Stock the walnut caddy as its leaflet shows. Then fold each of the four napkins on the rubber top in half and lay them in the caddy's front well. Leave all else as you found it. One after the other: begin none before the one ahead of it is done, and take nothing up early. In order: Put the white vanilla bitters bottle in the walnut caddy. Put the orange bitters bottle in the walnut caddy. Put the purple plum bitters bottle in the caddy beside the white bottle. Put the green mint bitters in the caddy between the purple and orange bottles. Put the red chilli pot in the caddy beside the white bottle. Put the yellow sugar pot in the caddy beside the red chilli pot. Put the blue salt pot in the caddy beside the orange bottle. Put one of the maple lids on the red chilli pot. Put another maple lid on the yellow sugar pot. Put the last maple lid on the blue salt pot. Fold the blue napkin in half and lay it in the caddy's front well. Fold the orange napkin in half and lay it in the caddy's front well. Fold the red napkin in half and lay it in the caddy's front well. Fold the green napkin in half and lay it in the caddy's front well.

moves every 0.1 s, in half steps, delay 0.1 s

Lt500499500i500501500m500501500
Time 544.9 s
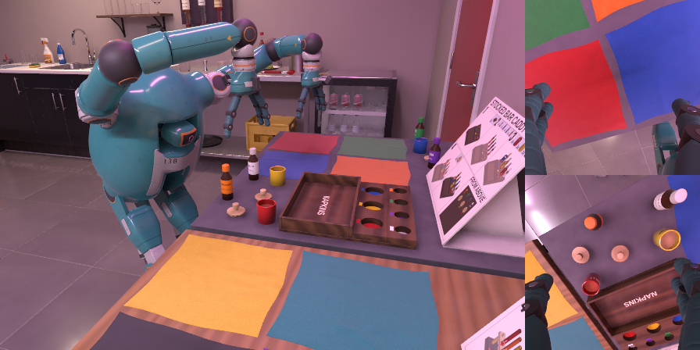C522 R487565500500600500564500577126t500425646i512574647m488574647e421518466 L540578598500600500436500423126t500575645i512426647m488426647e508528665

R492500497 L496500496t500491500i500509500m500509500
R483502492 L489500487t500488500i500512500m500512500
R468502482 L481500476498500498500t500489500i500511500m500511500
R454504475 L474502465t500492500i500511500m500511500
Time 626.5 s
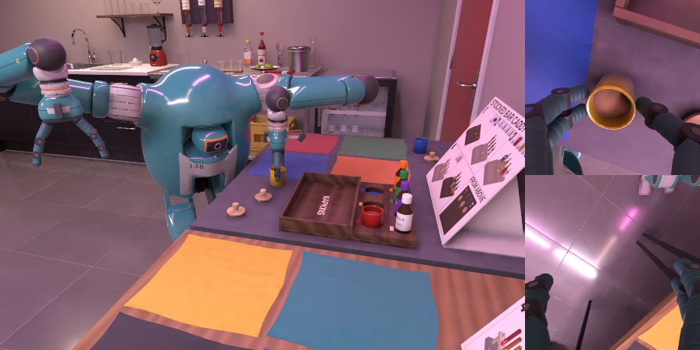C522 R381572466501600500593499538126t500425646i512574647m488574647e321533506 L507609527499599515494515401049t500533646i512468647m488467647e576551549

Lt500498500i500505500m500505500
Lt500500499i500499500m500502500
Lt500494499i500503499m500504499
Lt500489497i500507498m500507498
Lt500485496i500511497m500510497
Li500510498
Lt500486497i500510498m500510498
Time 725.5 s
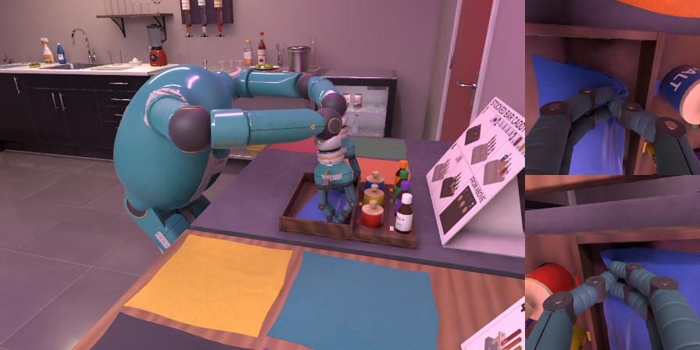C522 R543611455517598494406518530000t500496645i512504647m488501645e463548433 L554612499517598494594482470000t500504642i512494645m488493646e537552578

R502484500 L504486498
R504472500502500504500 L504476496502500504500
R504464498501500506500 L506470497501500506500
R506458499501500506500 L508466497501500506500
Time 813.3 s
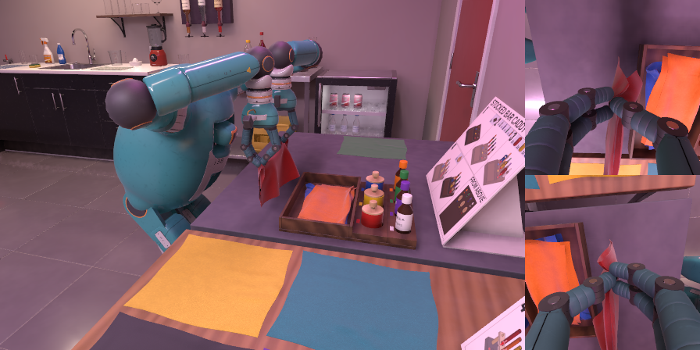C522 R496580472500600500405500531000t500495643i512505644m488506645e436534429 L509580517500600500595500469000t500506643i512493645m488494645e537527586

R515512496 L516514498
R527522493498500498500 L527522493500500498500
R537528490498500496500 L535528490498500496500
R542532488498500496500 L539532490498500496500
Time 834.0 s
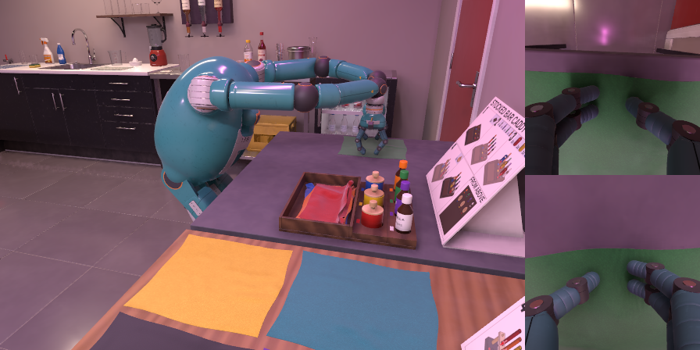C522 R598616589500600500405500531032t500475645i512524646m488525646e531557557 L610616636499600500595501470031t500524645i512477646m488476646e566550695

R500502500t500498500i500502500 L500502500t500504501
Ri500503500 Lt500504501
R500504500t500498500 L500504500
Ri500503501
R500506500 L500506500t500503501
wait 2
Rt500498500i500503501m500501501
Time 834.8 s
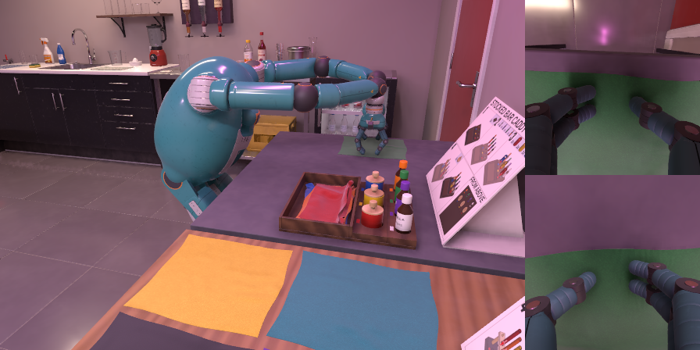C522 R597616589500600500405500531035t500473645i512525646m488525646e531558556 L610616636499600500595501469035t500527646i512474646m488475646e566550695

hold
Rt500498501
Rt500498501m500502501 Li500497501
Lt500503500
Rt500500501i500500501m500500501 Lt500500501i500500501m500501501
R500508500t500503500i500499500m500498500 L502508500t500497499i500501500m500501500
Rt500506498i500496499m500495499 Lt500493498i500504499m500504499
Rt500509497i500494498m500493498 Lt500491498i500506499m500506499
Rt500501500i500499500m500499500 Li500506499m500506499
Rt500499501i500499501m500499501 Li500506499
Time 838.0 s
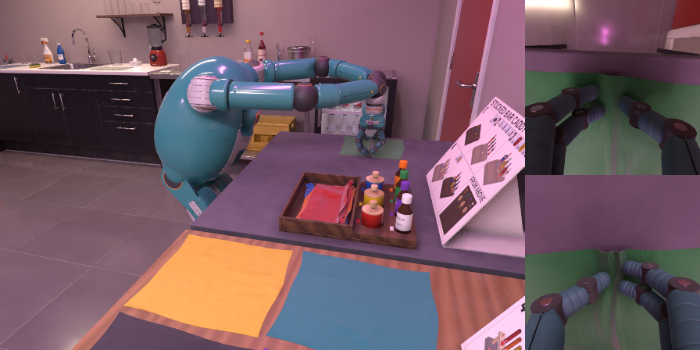C522 R597616590499600500405499531010t500489643i512518646m488513645e531558557 L610616636498600500595502470016t500514645i512478646m488486646e566550695

Rt500502500i500493499m500498500 Lt500496499i500506499m500503499
R502504498m500498500
Lt500506503i500502502m500496502
L502504498i500502502
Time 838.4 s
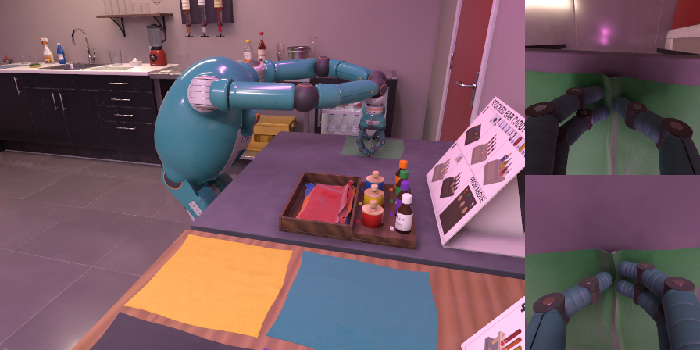C522 R597616589500600500405500531004t500491643i512513645m488511645e531558557 L610616636499600500595501470005t500509643i512483645m488490645e566550695

R502504498t500499500i500498500 Li500502501
Rt500498501i500499501m500501501 L500506500t500499500i500500499m500501500
R502506498i500500501 Lt500494498i500503499m500504499
Rt500498502m500502501 Li500502499
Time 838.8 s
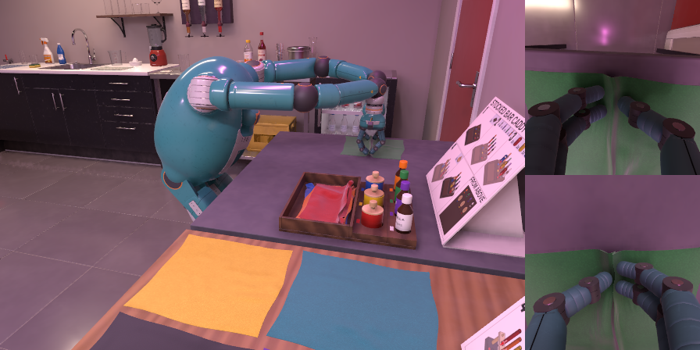C522 R597616589500600500405500531004t500491643i512512646m488510645e531558557 L610616636499600500595501470012t500514645i512483646m488487646e566550695

Rt500498501 L502504500t500496499
R502504498 Lt500499500
L502504498t500501501i500500501m500501500
Li500499501
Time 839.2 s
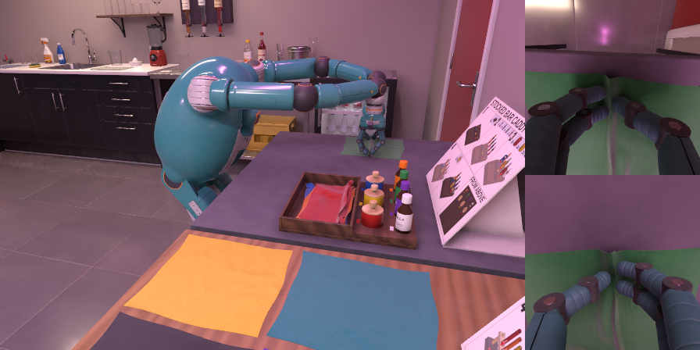C522 R597616589500600500405500531006t500489645i512513646m488511646e531558557 L610616636499600500595501470005t500509644i512485646m488489646e566550695

Lt500502501
hold
Lt500501500
Rt500504499i500497499m500497499 Lt500497499i500503499m500503499
Rt500508497i500493498m500494498 Lt500492497i500507498m500507498
Rt500511495i500491497m500492497 Lt500488495i500510497m500510496
Rt500509496i500490497m500492497 Lt500489495i500510497m500509497
Rt500512494i500488496m500490496 Lt500488493i500510496m500511495
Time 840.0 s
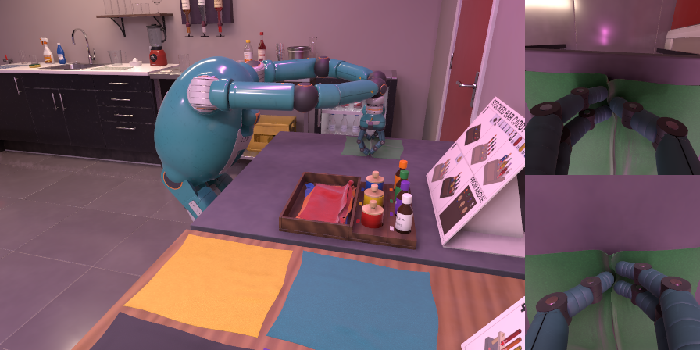C522 R597616589500600500405500531000t500494643i512510645m488508645e531558557 L610617636499600500595501470000t500505643i512488645m488493645e566550695

Rm500489495 Lt500488494i500509497m500512495
Rt500512494i500489495
hold
R500504500 Lt500488494m500512495
Li500508497
Lm500513495
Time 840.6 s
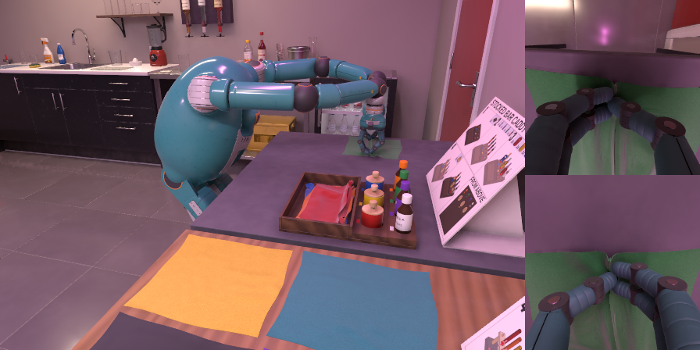C522 R597616589500600500405500531000t500496642i512507645m488507645e531558556 L610617635499600500595501470000t500504643i512492644m488493645e566550695

Rm500489496
Lt500487493
hold
Rm500489495
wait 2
R502500500 L500500500
R502496500 L500496498
R500490502 L500488498i500508496
R500484502 L500482500m500513494
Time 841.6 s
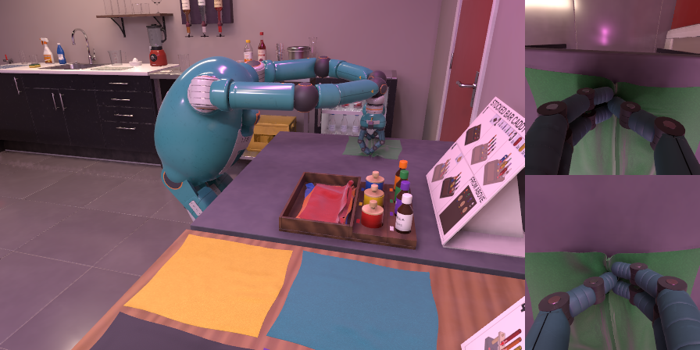C522 R598616589500600500405500531000t500496642i512507644m488507645e531557557 L610616635499600500595501470000t500504643i512493644m488493646e566550695

R500478500i500490496 L500478500
R500474500 L500474500
R500472500 L500472500
R500470500t500512494 L500470500
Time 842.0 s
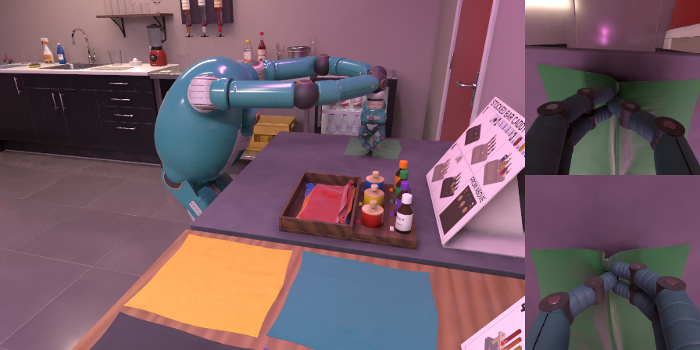C522 R598611589500600500405500531000t500496642i512506645m488506645e531555556 L610611635499600500595501470000t500504643i512493644m488493646e565548695

R500472500 L500472500
R500478500m500489495 L500478500
R500488500i500490496 L500488500
hold
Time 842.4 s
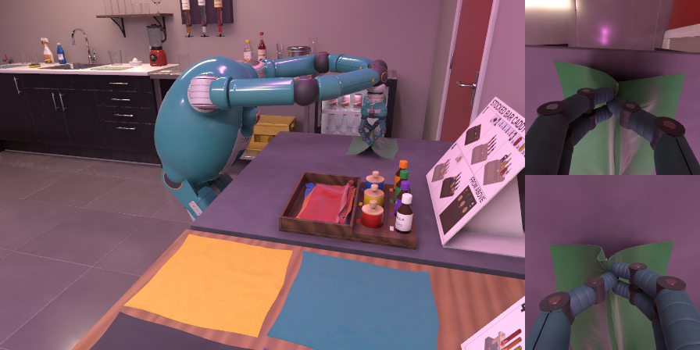C522 R598605589500600500405500531000t500496643i512506645m488506645e531552557 L610605635499600500595501470000t500504643i512493644m488493646e565545695

Ri500489495
hold
Rt500513493
hold
R500492500m500488495 L500494500
R498480500 L500480500
R498460500 L500458500
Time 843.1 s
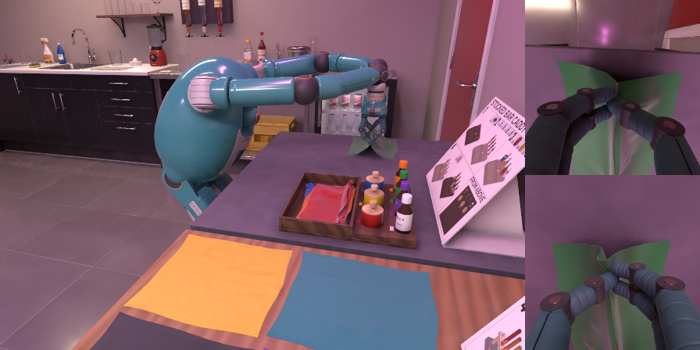C522 R598604589500600500405500531000t500496643i512506645m488506645e531552557 L610604635499600500595501470000t500504643i512493644m488493646e565545695

R498440502 L498440500500500498500
R492430497 L492432497
R483430492 L485432492
R472440483e488466458 L472440483500502500500
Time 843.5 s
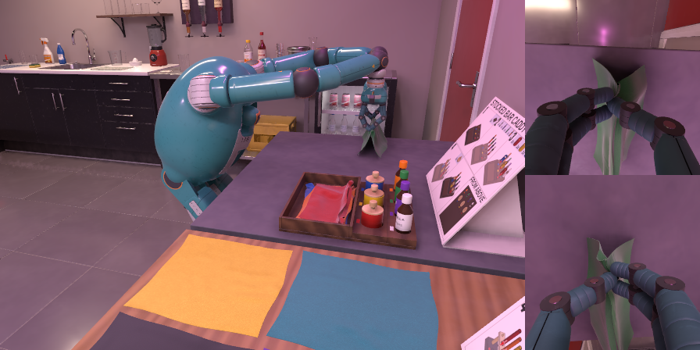C522 R596591589500600500405500531000t500496643i512506645m488506645e530546557 L609591635500600500595500470000t500504643i512493644m488493646e564540695

R459450473 L459450473
R447462466 L447462466
R438470461500500500500 L438470461
R434478457e467480416 L434478459
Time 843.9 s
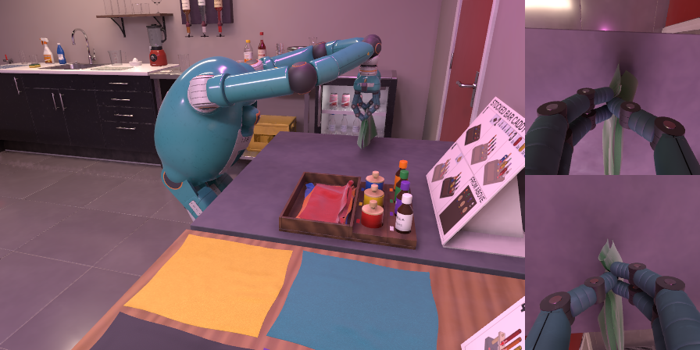C522 R588582585500600500405500531000t500496643i512506645m488506645e527540545 L601582630500600500595500469000t500504643i512493644m488493646e563535694

R433484454e464478422 L433484454
R433490454500500502500e458482425 L433492454e500486480
R431498452e454480427 L433498454e500486478
R431500452e449484430 L431498452e501488476
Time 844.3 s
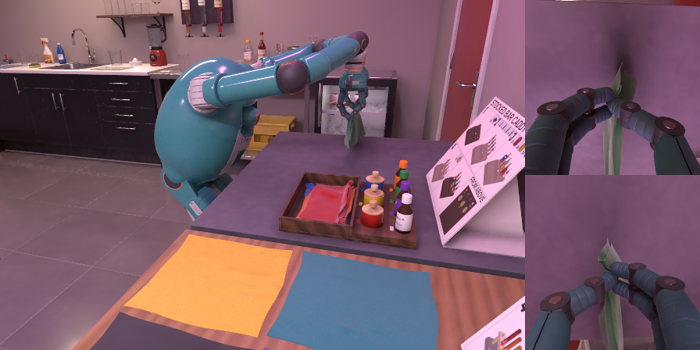C522 R572578574501600500405501531000t500496643i512506645m488506645e519537527 L585578620500600500595500469000t500504643i512493644m488493646e563532691

R431504452e451496434 L431504452e501490470
R433502452 L433502452e502492466
R433500452 L433502452
R431502452 L433502450
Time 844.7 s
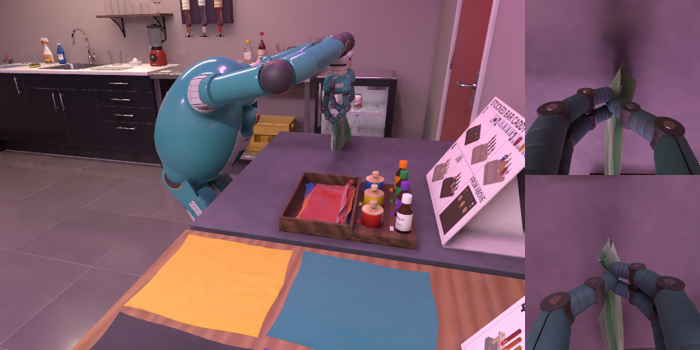C522 R557578564501600500405501531000t500496643i512506645m488506645e507535513 L569579610500600500595500469000t500504643i512493644m488493646e563529685

R431502452 L433500452
R433502450 L431500452
R433502452 L431502452
R431502452e424488459 L431502452
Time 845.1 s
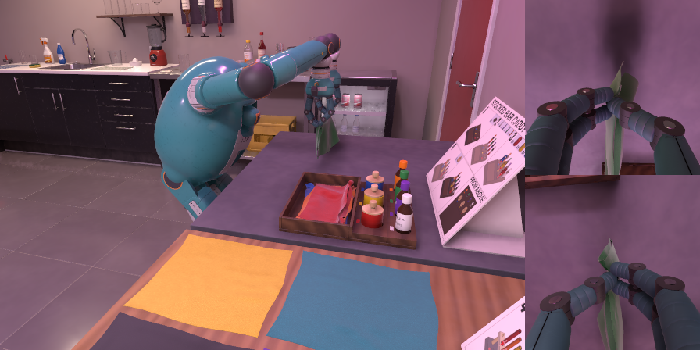C522 R542579554500600500405500531000t500496643i512506645m488506646e494535501 L554579600500600500595500469000t500504643i512493644m488493646e563528675

R431502452e420488463 L433502452
R433500452 L433502452
R433502452 L433502452
R433502452 L433500452
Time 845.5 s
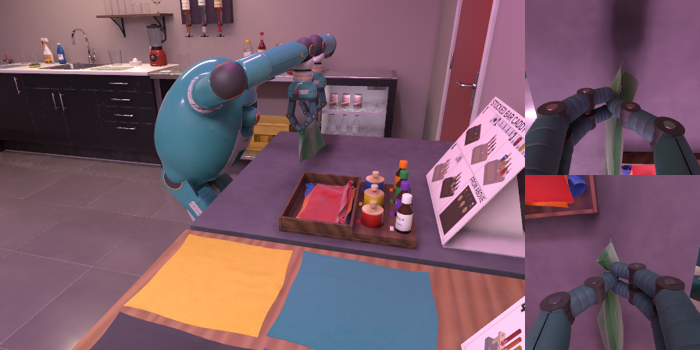C522 R526579544500600500405500531000t500496643i512506645m488506646e476534493 L539579590500600500595500469000t500503643i512493644m488493646e561526663

R437502455 L437500455
R446500464 L446502462
R461500474 L461502472
R476502483 L476500483
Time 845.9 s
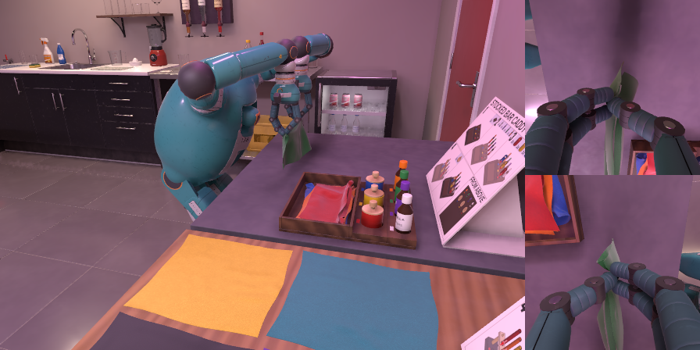C522 R514579535500600500405500531000t500496643i512506645m488506646e457532490 L526580581500600500595500469000t500503643i512493644m488493646e557525651

hold
hold
hold
R500500500498500500500
